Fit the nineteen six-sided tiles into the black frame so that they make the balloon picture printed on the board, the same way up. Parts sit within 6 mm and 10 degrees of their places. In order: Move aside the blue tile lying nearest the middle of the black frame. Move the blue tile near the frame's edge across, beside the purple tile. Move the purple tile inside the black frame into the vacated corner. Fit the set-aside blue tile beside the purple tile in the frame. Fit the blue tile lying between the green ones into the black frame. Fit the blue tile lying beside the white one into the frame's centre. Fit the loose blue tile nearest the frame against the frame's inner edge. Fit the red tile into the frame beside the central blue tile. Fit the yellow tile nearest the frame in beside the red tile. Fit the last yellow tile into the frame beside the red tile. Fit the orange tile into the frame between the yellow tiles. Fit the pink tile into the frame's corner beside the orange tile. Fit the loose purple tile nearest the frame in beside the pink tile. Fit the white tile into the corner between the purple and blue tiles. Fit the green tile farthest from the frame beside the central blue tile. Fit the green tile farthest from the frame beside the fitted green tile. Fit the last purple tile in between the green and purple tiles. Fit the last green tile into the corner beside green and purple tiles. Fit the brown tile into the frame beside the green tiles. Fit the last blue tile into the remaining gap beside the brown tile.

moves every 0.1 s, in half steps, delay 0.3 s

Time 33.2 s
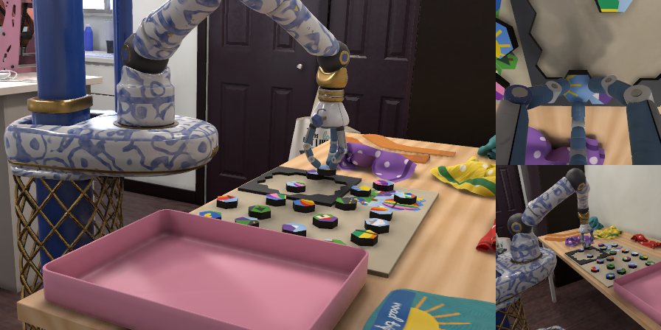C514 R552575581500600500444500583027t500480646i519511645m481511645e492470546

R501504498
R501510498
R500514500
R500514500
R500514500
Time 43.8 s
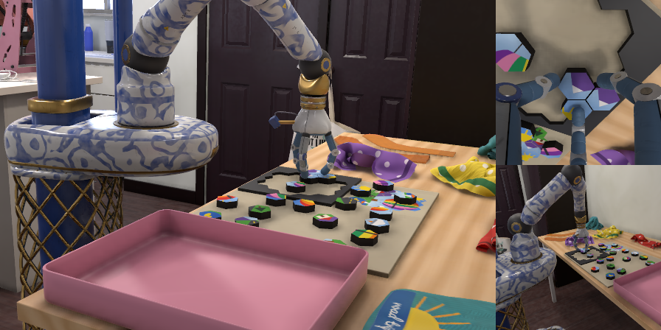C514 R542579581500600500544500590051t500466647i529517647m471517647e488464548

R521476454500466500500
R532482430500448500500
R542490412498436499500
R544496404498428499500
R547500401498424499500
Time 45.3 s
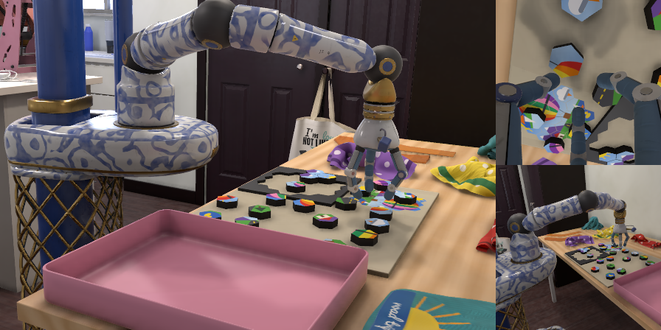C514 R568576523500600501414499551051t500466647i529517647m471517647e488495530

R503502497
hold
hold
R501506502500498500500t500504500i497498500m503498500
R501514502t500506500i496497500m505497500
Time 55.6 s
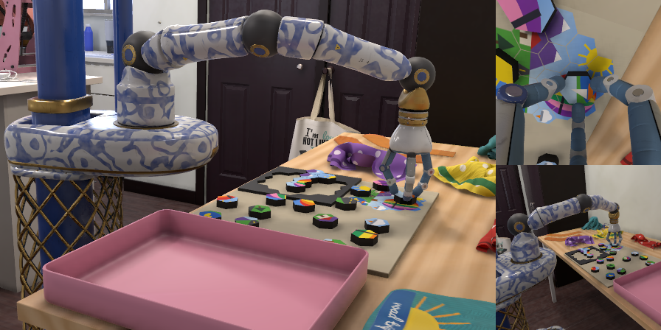C514 R591581545500600500576500434033t500474646i521512646m479512646e512499552

R499490502t500503499i493497497m507496497
R498478499500498500500t500504499i492496497m508496497
R496466499t500505498i491496496m509495496
R489464503500486500500t500507498i490495496m510495496
R475470507500468500500t500508497i489494495m511494495
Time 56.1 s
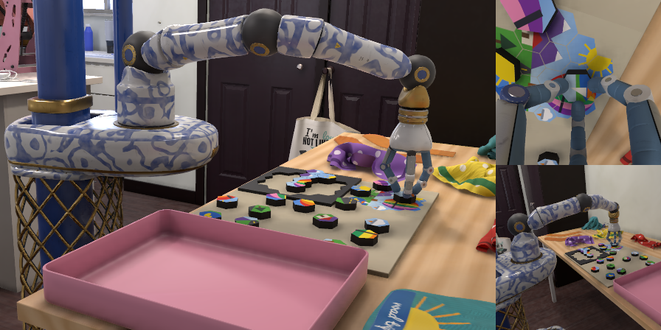C514 R591579546500600500576500435027t500478645i519511645m482510645e512499552

R458480509500450500500i488493494m512494494
R442492513500434500500t500510496i487493494m513493494
R434498514499424502500i486492493m514492493
R431498516499420502500t500511495i485492492m515492492
R431498516500418500500t500512494i484491491m516491491
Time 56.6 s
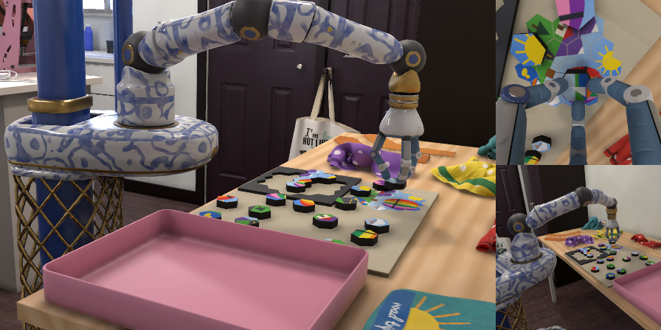C514 R584572547501600500591499458027t500477646i519511645m482510645e506491548

R431500516500418500500t500513494i483491491
R433500516499420502500t500514494i482490490m518490490
R433500516499420502500t500515493i481489489m519490489
R431500516499418502500m520489488
R431500516499418502500t500516492i479488488e452484478
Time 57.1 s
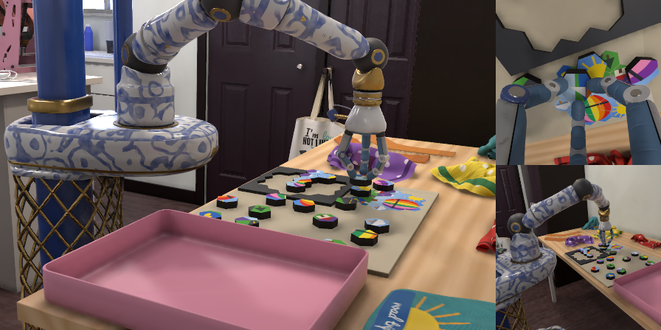C514 R566572551501600500595499531027t500477645i519511645m482510645e491482537

R434500514499420502500t500517492i478488487m521488487
R433500516499420502500t500518491i477487486m522487486
R431500516499420502500t500519491i477487485m523487485
R431500516499420502500t500520490i476486484m524486484
R432502514500420500500i475486483m525486483
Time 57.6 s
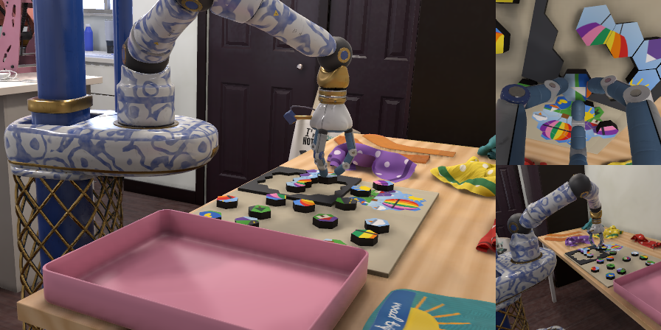C514 R548572555500600499548500588027t500478645i519511645m482510645e478478531

R434506514500420500500t500521489i474485483m526485482
R435508515499424502500t500522489i473485482
R442510515499432502500t500523488i472484481m528484481
R456508510499448502500
R474506505501468502500
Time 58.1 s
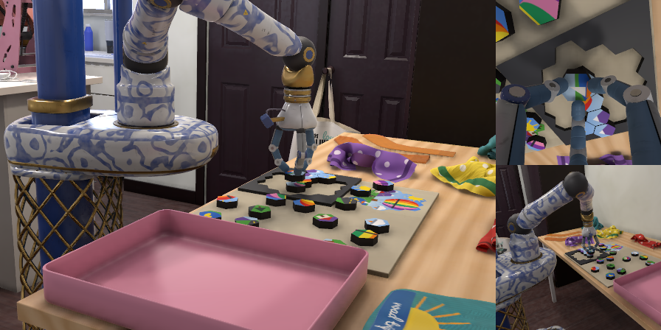C514 R530573560501600500476501597027t500478645i519510645m482510645e464477525

R489504501501484502500t500521489i474485483m525486482
Rt500516493i480489489m520489488
hold
hold
R499502502500502500500
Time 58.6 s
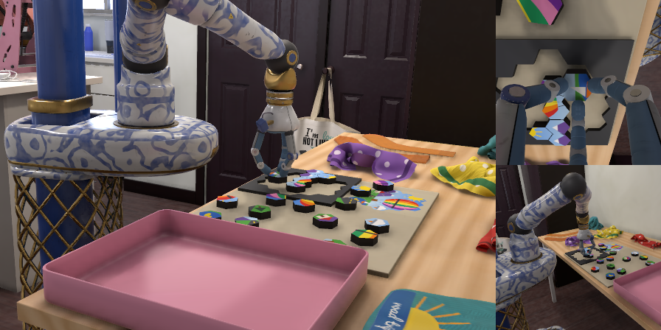C514 R521575562500600500444500583027t500478645i519511645m482510645e458478523

R499506504
R499510502
R500512500
R502510501
R504506501
R504508501
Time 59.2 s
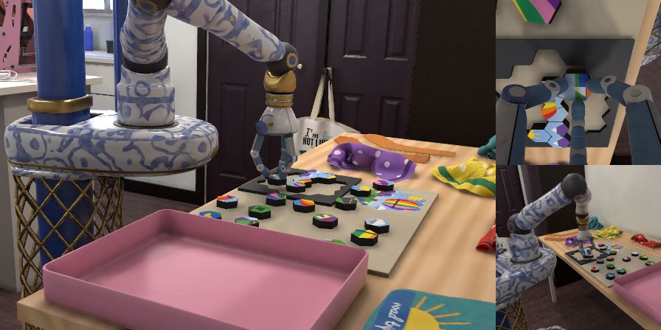C514 R521576562500600500445500584027t500478646i519511645m482510645e459478523

R500510500
R498510499
R498510499
hold
hold
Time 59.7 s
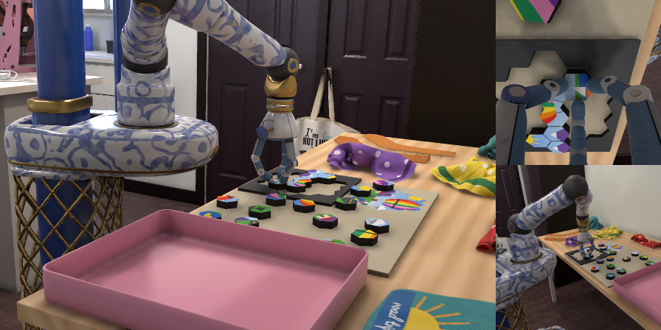C514 R522579562500600500445500584027t500478646i519511645m482510645e460480523

hold
Rt500513494i483490490m517490490
Rt500504498i493496496m506496496
Rt500493500i505503500m494504500
Rt500489501i510506501m489507501
Rt500488502i512507502m487508502
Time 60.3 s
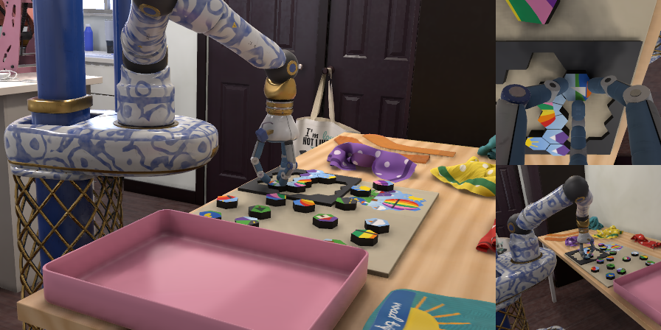C514 R521580562500600500445500584027t500478646i519511645m482510645e460480523

Rt500494501i508505501m492505501
Ri503502500
hold
R500496500m500499500
R500488500
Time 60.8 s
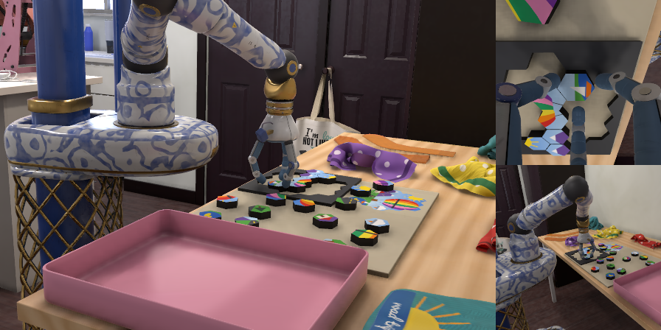C514 R521580562500600500445500584051t500466647i529516646m471517646e460480522

R495478495500506500500
R489470487500514500500
R477470473500528500500
R461476454500548500500e435478502
R447484437500566500500
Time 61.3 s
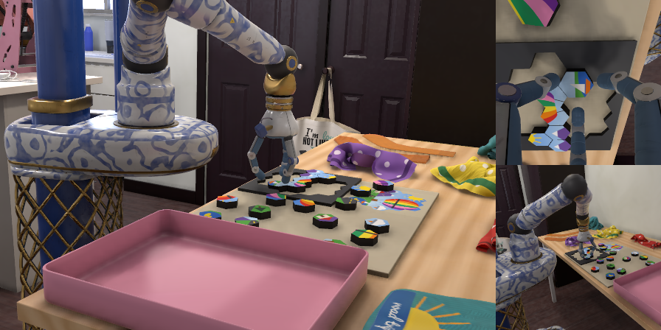C514 R521577561500600500448500585051t500466647i529517646m471516646e459479523

R441494429500576500500
R440504427500578500500
R438512426502578501500
R439516429501576502500
R448516435499568502500
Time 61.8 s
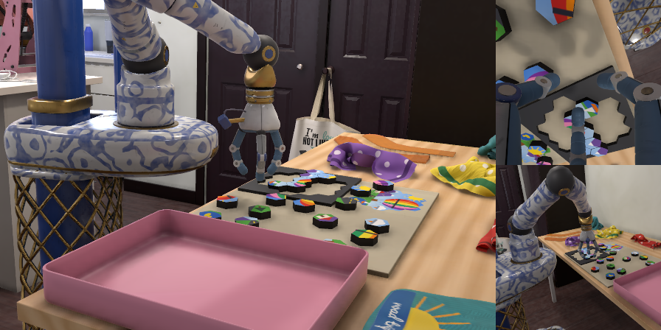C514 R510572548501600500492500600051t500466647i529517646m471516646e441472525

R462516452498550501500
R475512470500530500500
R489508487500514500500
hold
R500500500
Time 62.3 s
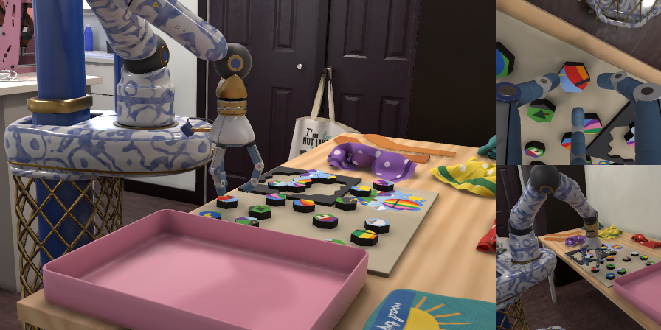C514 R495577531500600500555500584051t500466647i529517646m471516646e427470528

hold
R500500500500500500500
R502504501t500505500i497498500m504498500
R501510502
R499514502t500505500i496498500m504498500
R500516500t500505500i497498500m504498500
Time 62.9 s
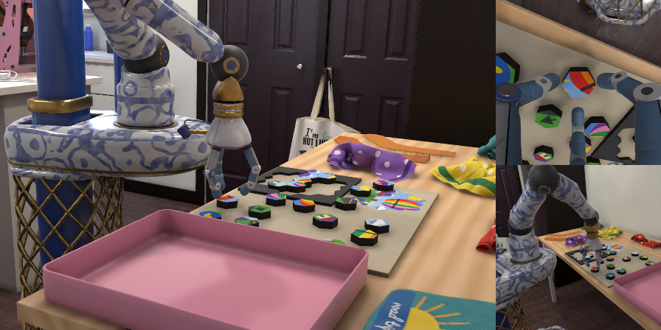C514 R494577530500600500558500582051t500466647i529517646m471516646e426470528

R500514500t500505500i497498500m504498500
Rt500505500i497498500m504498500
Rt500499500i497498500m501500500
Rt500506498i493496498m507496498
Rm507496497
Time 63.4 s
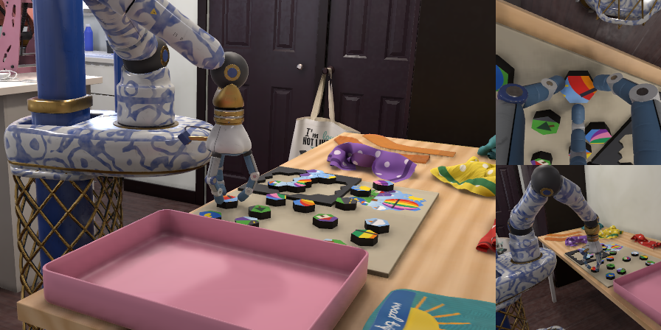C514 R494580530500600500558500582040t500473647i525514646m476514646e427472526

Rt500507498
hold
Rm505498499
R501500498t500503499i495497498m506497498
R501492498t500503499i494497498m507496498
R500480500t500504499i493496497m508496497
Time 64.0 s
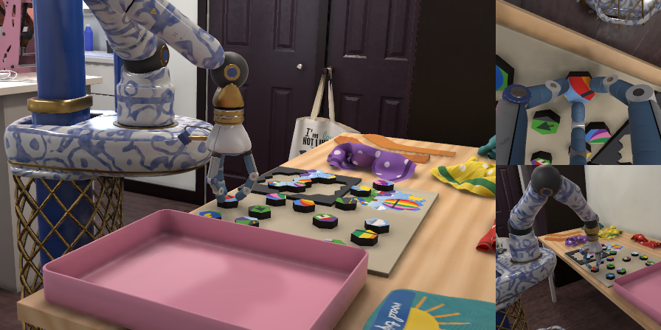C514 R494580530500600500558500582030t500479645i521512645m480511645e427472527

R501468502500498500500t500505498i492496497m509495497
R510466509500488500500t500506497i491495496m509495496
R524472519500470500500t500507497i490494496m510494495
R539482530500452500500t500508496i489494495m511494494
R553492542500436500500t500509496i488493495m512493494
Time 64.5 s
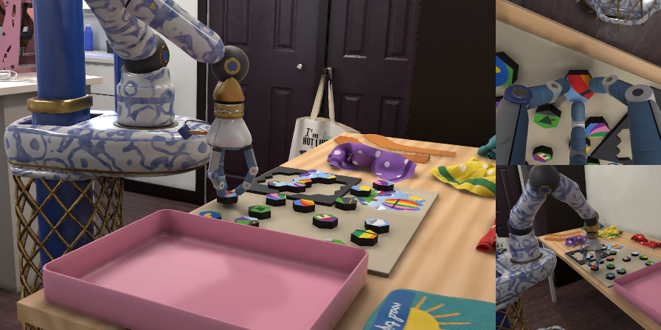C514 R495577530500600500557500582027t500480645i520511645m481510645e426469528

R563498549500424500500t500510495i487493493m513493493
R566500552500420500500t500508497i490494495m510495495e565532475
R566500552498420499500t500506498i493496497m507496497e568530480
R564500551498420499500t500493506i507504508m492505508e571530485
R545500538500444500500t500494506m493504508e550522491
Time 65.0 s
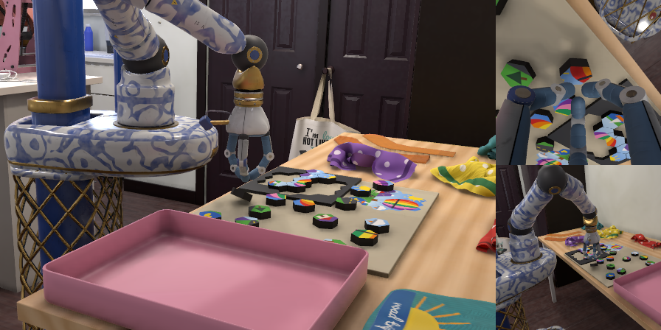C514 R506572539500600500513500599006t500488642i510506641m491505640e435471525

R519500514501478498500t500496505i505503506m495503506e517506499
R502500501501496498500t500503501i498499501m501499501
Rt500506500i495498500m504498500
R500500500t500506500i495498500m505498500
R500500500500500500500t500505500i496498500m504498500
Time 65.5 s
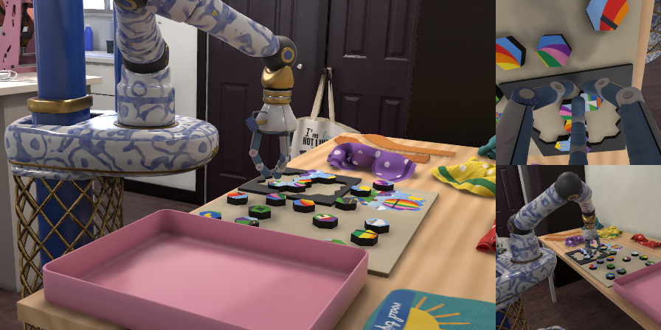C514 R519573549500600500459500591014t500485647i514507647m487507647e449477522

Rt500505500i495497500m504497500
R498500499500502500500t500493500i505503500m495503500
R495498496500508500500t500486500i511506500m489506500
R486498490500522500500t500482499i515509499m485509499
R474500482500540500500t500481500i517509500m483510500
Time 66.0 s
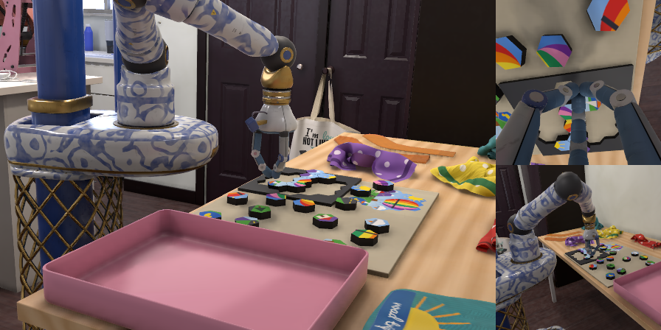C514 R519573549500600500459500591001t500492647i508505647m492505647e449477522

R463502477500556500500i513507500m487507500
R458502472502568501500
R454504470502572501500t500497500
R455508469500572500500i501501500
R456512471500568500500
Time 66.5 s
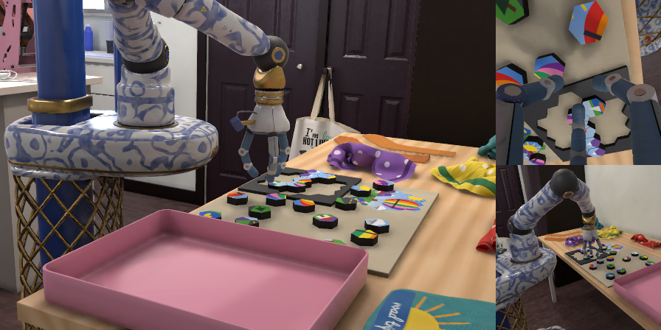C514 R514573545500600500485500599043t500470647i525514647m475515647e444474523

R460516474500562500500
R471516479500548500500
R483510487500528500500
R491506495501514502500
hold
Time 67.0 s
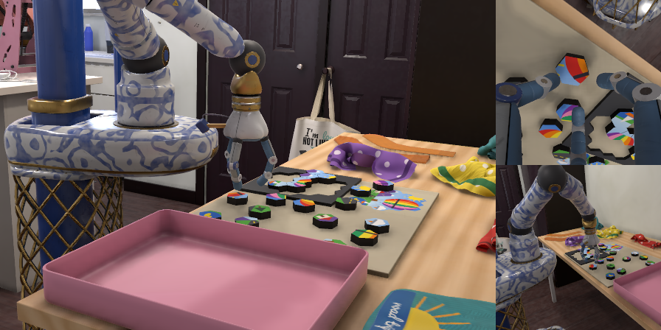C514 R502575538500600500547500588051t500467647i529517647m471516647e434469527

R500500500500500500500
hold
R500500500
R502504501t500506500i496497500m504498500
R502512501
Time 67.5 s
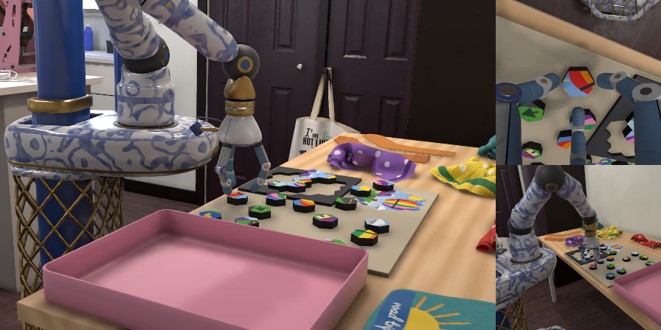C514 R500577536500600500559500581051t500467647i529517647m471516647e433469527

R500516500t500506500i496497500m504498500
R500516500t500506500i495498500m504498500
R500512500t500506500i495498500m504498500
R500506500t500506500i495498500m504498500
Rt500500499i500499500m504498500
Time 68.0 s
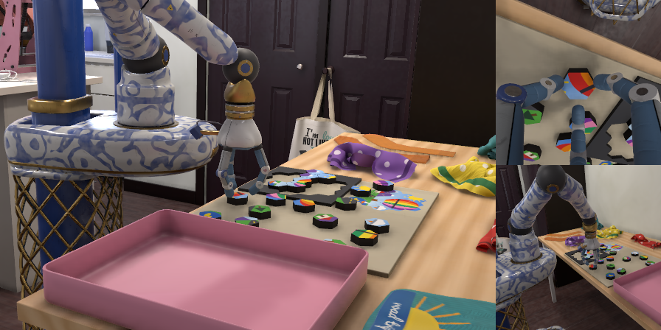C514 R500579536500600500559500581041t500472647i525514647m475514647e433470527

R502504501500498500500t500502499i499498499m501500500
Rt500508497i492494496m507496497
hold
hold
R500504500i493496498m505497498
